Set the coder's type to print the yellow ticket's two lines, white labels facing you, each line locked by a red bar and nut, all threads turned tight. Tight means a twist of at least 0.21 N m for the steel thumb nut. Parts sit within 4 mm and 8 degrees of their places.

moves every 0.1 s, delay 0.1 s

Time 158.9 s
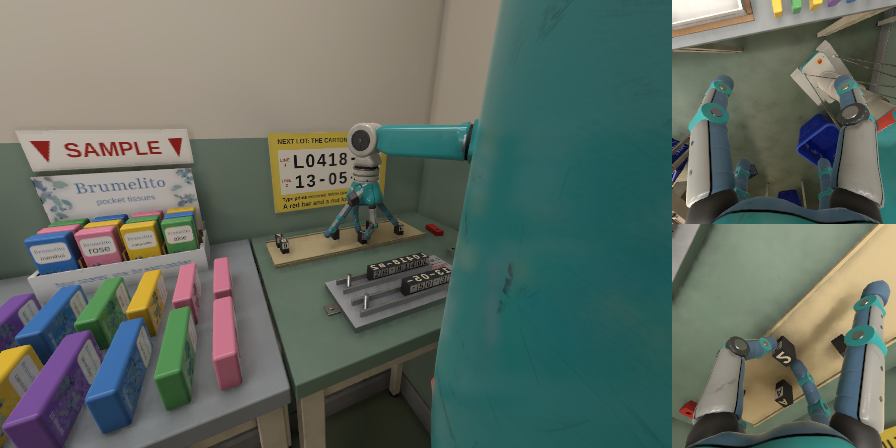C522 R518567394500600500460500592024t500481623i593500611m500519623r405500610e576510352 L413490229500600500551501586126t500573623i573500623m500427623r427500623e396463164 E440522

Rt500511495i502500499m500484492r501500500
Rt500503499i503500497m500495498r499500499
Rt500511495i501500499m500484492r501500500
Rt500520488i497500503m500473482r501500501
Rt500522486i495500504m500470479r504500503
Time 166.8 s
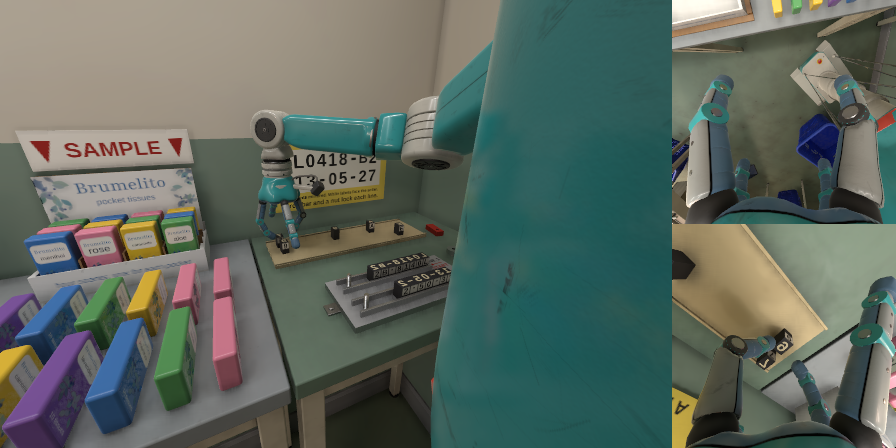C522 R472562382500600500410500456030t500478623i596500609m500521623r404500608e540510358 L413490229500600500551501586126t500573623i573500623m500427623r427500623e396463164 E440522

hold
hold
hold
R501501500
R501504501
R501507500
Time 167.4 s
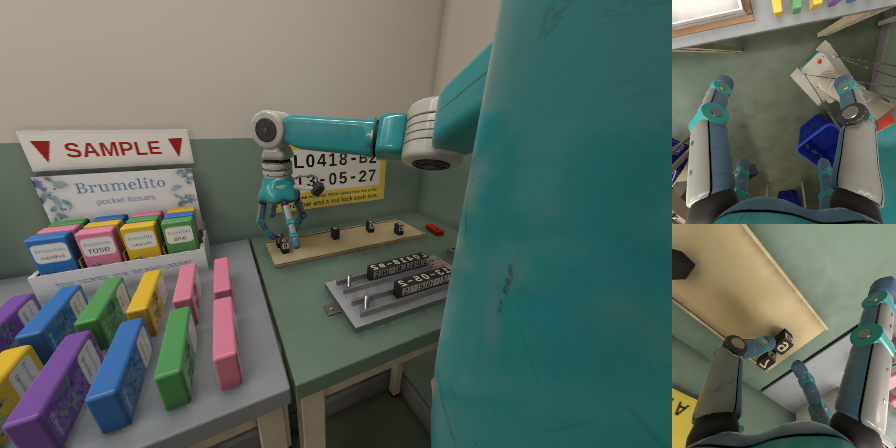C522 R472563382500600500410500456030t500478623i596500609m500521623r404500608e540510358 L413490229500600500551501586126t500573623i573500623m500427623r427500623e396463164 E440522

R501509500
R501508500
R501505500
R501502499
hold
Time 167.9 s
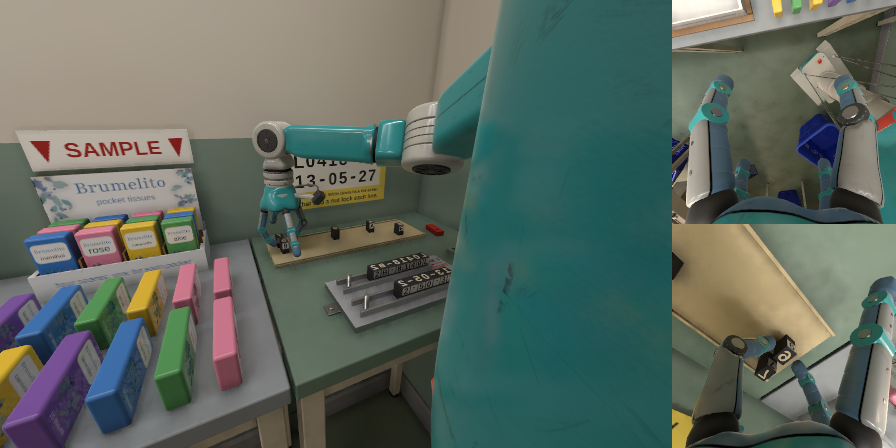C522 R472567382500600500410500456030t500478623i596500609m500521623r404500608e540512357 L413490229500600500551501586126t500573623i573500623m500427623r427500623e396463164 E440522

hold
hold
Rt500504500m500495500
hold
Rt500504500m500495500
Rt500504500m500495500
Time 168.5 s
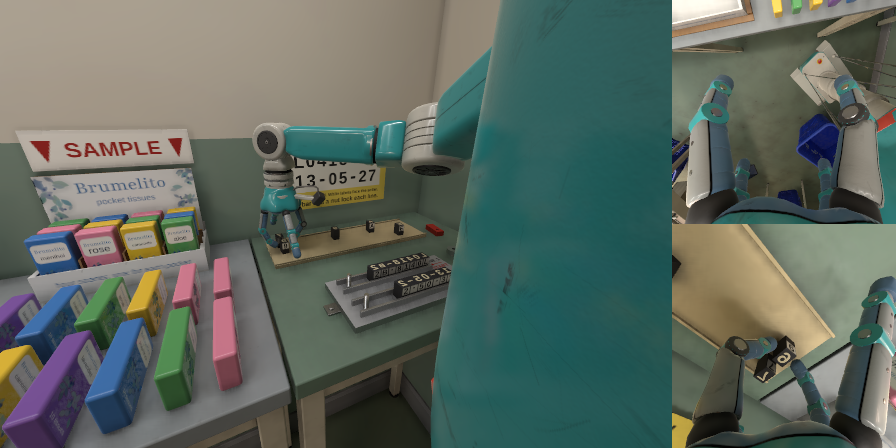C522 R472567382500600500410500456023t500482623i596500609m500518623r404500608e540512357 L413490229500600500551501586126t500573623i573500623m500427623r427500623e396463164 E440522

Rt500504500m500496500
Rt500501500m500499499
Rt500507497i499500501m500489495r502500502
Rt500502500i500500499m500499500r501500500
Rt500506497i499500501m500491496r502500501
